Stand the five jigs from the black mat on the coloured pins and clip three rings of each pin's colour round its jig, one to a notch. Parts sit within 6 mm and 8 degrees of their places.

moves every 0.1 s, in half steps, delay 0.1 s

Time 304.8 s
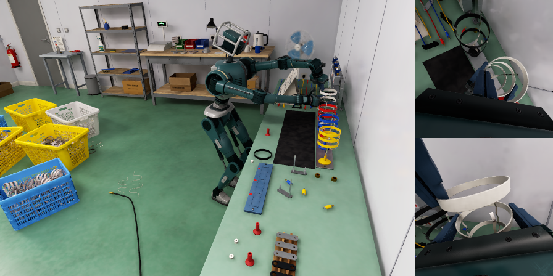C528 R697673688599509509509500400107e573651663 L688656700542587526552500414001e633621753

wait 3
R500500500
hold
hold
L500504500
R499500502 L500508500
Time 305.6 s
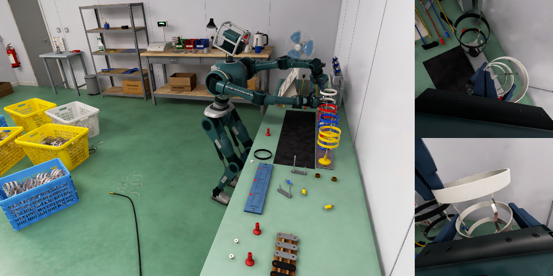C528 R697675688599509509509500400107e573652663 L688656700542587526552500414001e633621753

L500514500
R499500502 L500518500
L500522500
L500524500
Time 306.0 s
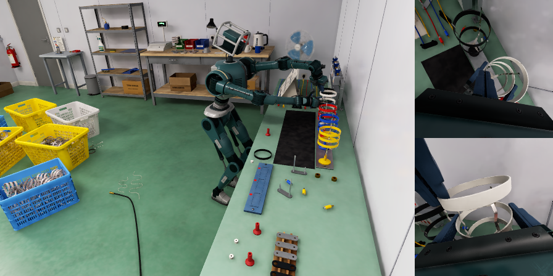C528 R697675688599509509509500400107e573652663 L688659700542587526552500414001e634622753

L500524500
L500526500
L499526502
L500526500
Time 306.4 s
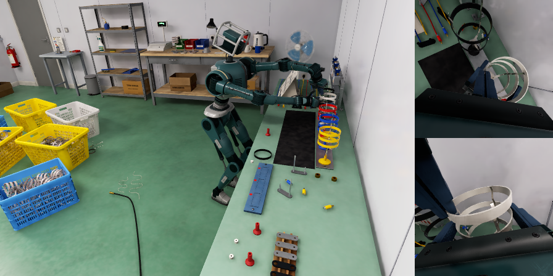C528 R697675688599509509509500400107e573652663 L688664700543587526552500414001e635625754

R500502500 L500520500
R500506500 L500514500
R499514502 L500508500
R499518502
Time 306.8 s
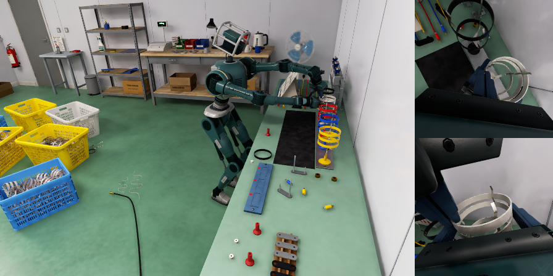C528 R697676688599509509509500400107e573653663 L688667700543587526552500414001e635627755

R500516500
R501510498
hold
hold
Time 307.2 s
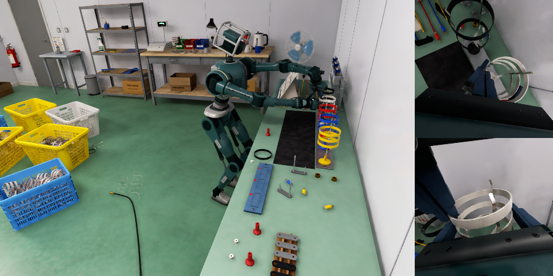C528 R697679688599509509509500400107e572656664 L688668700543587526552500414001e635627755

hold
R500500500500500500510 L500498500500500500514
hold
L500500500
hold
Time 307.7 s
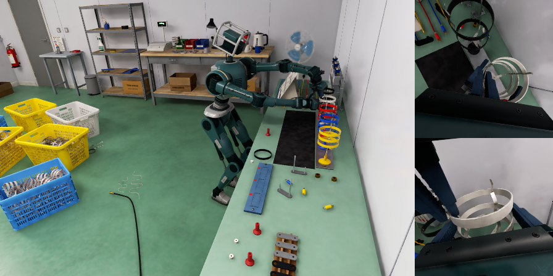C528 R697679688599509509509500400110e572656664 L688668700543587526552500414011e635627755

R492500501 L500492500
R474500499e484492470 L500478500
R451498495e470482447 L500456500
R427494492e460472430 L500438500
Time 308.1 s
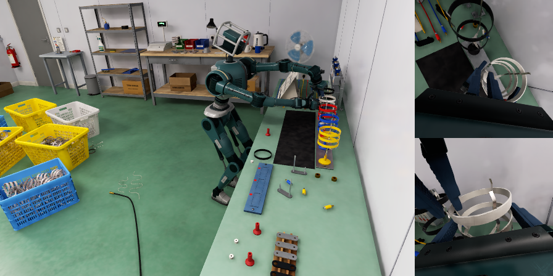C528 R695679688599509509509500400110e571655662 L688666700542587526552500414015e635626755

R410488490e448470423 L500432500
R407480490e441472427 L498446499
R407472490e440468434 L500468500
R410462490e442458441 L500486500
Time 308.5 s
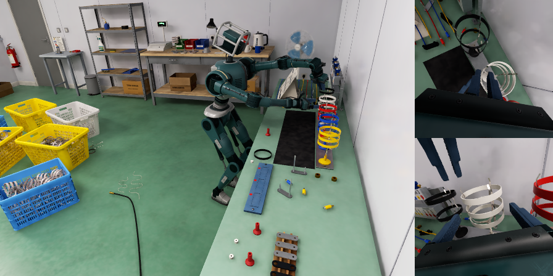C528 R678677686599509509509500400110e561649647 L688654700542587526552500414015e632620752

R422462492e450460454 L500498500
R440468495e458472466
R464478498e476482482
R487490499
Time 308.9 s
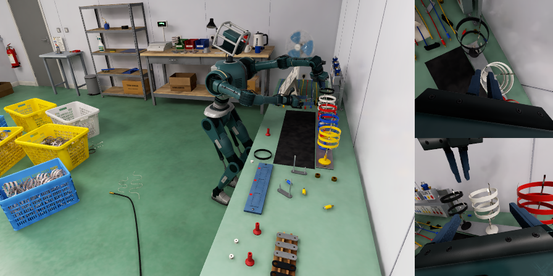C528 R662669685599509509509500400110e550642637 L687652700542587526552500414015e632619752

hold
hold
R500498500
hold
hold
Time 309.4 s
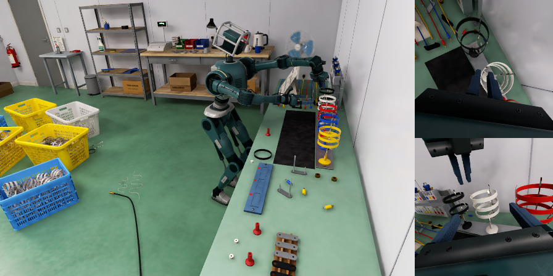C528 R660668685599509509509500400110e549641636 L688652700542587526552500414015e632619752

L502502501
hold
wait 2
R485506484503506503460
R464514466506512508460
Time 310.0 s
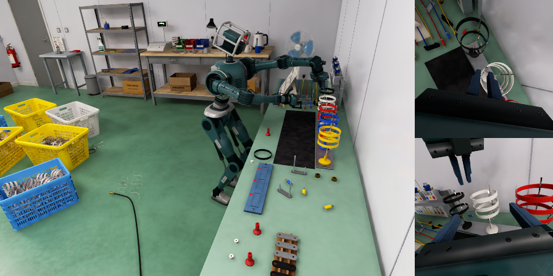C528 R660668685599509509509500400110e549641636 L688652701542587526552500414015e632620752

R441522443510520516460e454484473
R427528428511526521460e447472469
R420530422513530522460e437476469
R418534420513530522460e434482472 Le498500499
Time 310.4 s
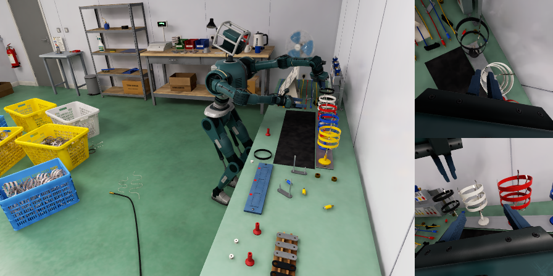C528 R649672674598518497495506400080e540638631 L688652701542587526552500414015e632619752

R417530419513530522460e432480475 Le500498500
R414532422514530523460e432482480
R415530420514530523500e428482482
R414532422513530522500e425490485
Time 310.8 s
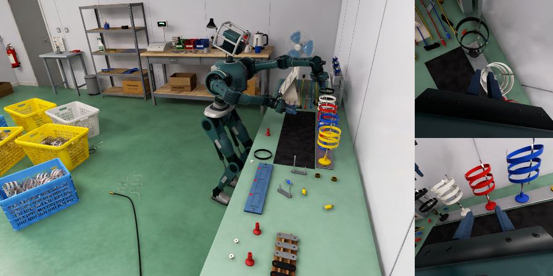C528 R631678658591535479473514405044e526634626 L688652701542587526552500414015e632619752

R413532421513530522500e424490489
R414532422513530522500e430492495
R414530422513530522500e432494499
R413532423514530523500e432494502
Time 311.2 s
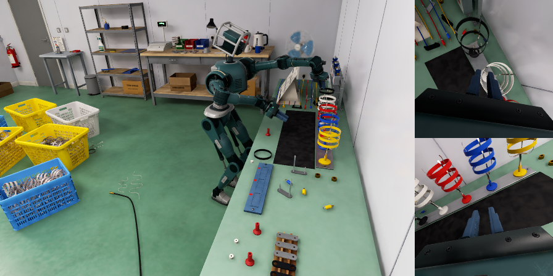C528 R613685642579551465451516414022e510632624 L688652700542587526552500414015e632620752

R413532423514530523500
R411530425513530522500
R410530424511530523500
R411530425513530525500
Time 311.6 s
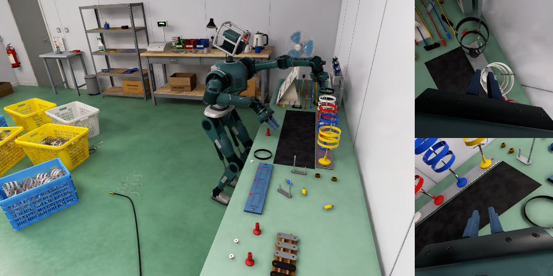C528 R595691627561566456431515429022e495632624 L688652701542587526552500414015e632620752

R411530425514530523500
R412528428513530522500e451502513
R410528429513530522500
R413526432513530522500
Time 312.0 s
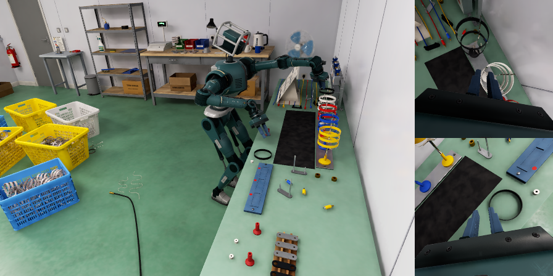C528 R578697613542577452418510444022e484633627 L688652701542587526552500414015e632619752

R428522442511524518500
R451516459507518514500
R473508479
R491502492500504503500
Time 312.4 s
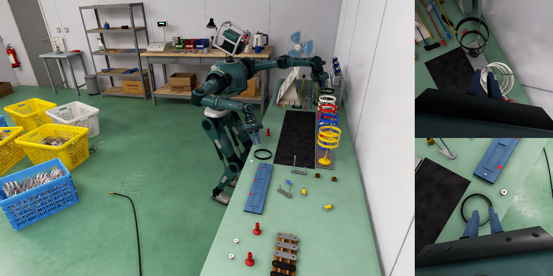C528 R561702599520586453407501462022e478635629 L688652700542587526552500414015e632619752

hold
hold
hold
R498514496
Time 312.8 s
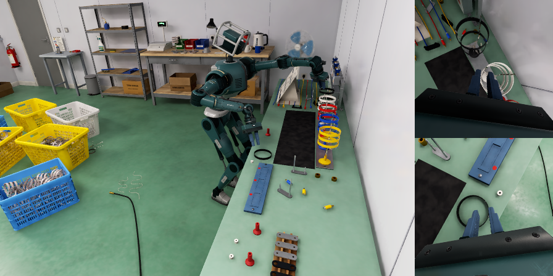C528 R560703598518586453407500464022e478635629 L688652701542587526552500414015e632619752

R495530490
R492546485500502500500
R493552483
R496552483
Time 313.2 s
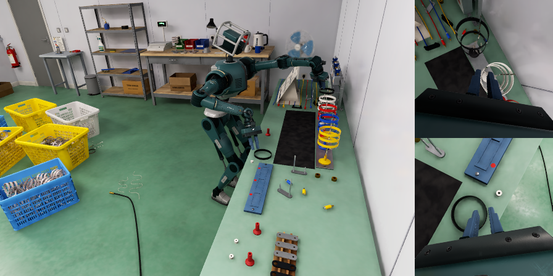C528 R559709596518587453407500464022e479635628 L688652701542587526552500414015e632619752

R499546486
R501534490
R501522496
hold
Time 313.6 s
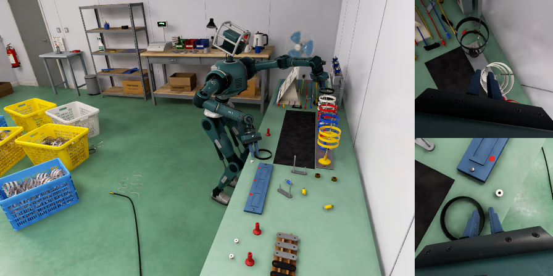C528 R558718594518586453406500465022e482637627 L688652700542587526552500414015e632619752

R500502500
hold
R501500498500500500478
hold
R500500500
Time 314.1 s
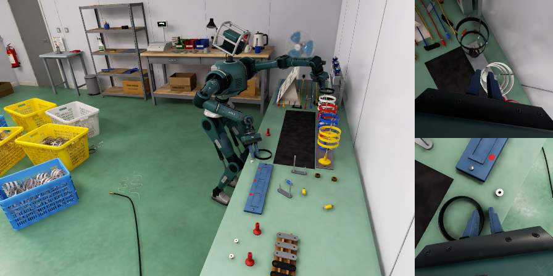C528 R558719593518586453406500465020e483637627 L688652701542587526552500414015e632619752

hold
hold
hold
hold
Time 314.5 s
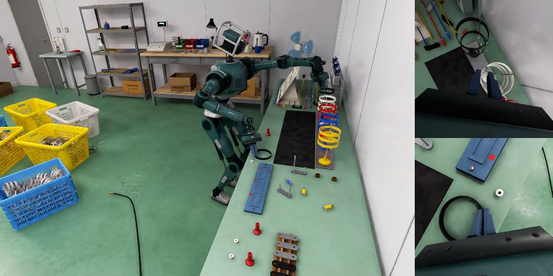C528 R558719593518586453406500465003e483637627 L688652701542587526552500414015e632619752

hold
R500486500 L497502497498506496540
R503472503 L490504496497514492540
R515454510500502500500 L484508497495522485540e534496559
R528442519 L480510496493528481540
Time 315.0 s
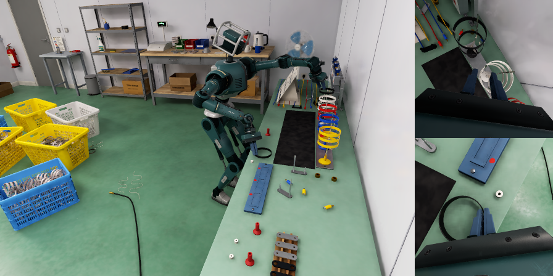C528 R559715594518586453406500465003e482637627 L686652700548585522546497411033e634620756

R549438532500504500500 L476512495493532481540
R564442543500506500500 L474512493493532481540
R576442550500506500500e570470484 L474512493493532481540
R579444553500506500500e583464488 L475512492493532481540
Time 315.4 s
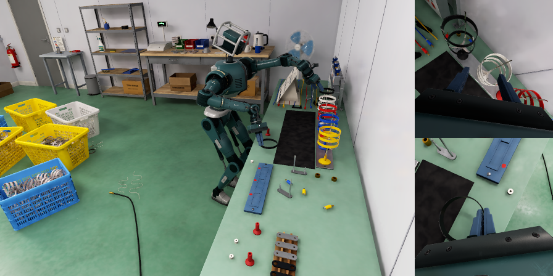C528 R570703601516586452405500468003e487634626 L682655699563577505524487404069e641620769

R579444553e589466493 L474510493493532481537
R579444553500504500500 L473512492493532481500
R579442553500506500500 L473510492492532479500
R579444553500506500500 L473512492494532479500
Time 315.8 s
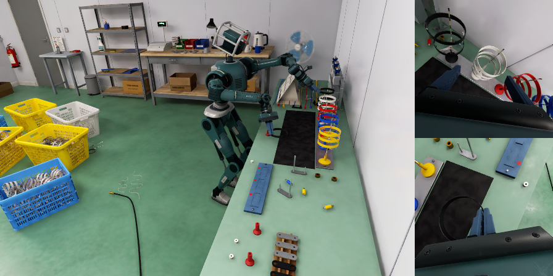C528 R586691612515586452404500471003e505627624 L676657697573567486498481402105e644621778

R579446553500506500500 L474510493494530479500
R579444553 L471508491493532481500
R579442553500504500500e588464530 L471508491492532479500e507506535
R580442554498506499500 L470510492493532478500
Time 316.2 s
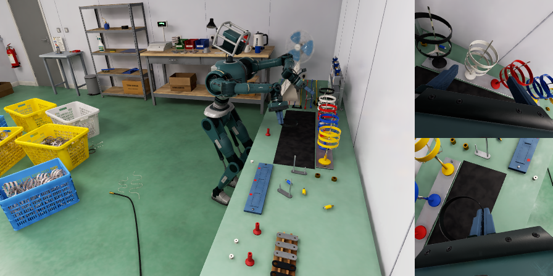C528 R603679623512587451403500475003e523622627 L670659695577554466473478406110e646624786

R580442554498506499500 L470510492493532478500
R579446553500506500500 L470510492493532481500
R577444552 L470508492493532481500
R577444554500504500500e578474560 L468508494493532481500
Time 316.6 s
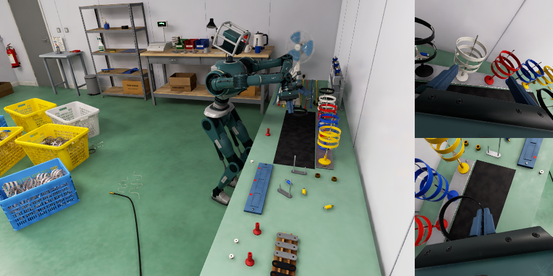C528 R620667634510586451402499479003e542615635 L664661694574540446449480416110e647626792

R579442553498506499500e578476569 L468510494494532479500
R577446552498506499500e574480573 L467510495493532478500
R559458541e559486563 L466510494492532479500
R543468530500502500500 L466510494493532481500
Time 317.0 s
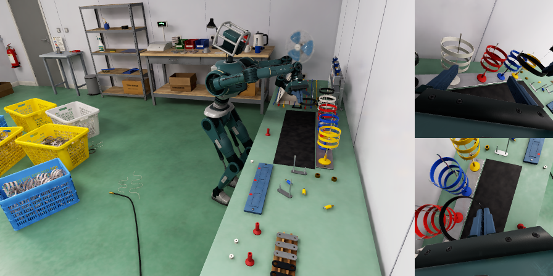C528 R636656645508586450401499483003e558611649 L657663692564526428429486431110e648631799

R522482514 L466508494493532481500e497516524
L465508491492530479500
L463508481493528481500
L462508467495524485500
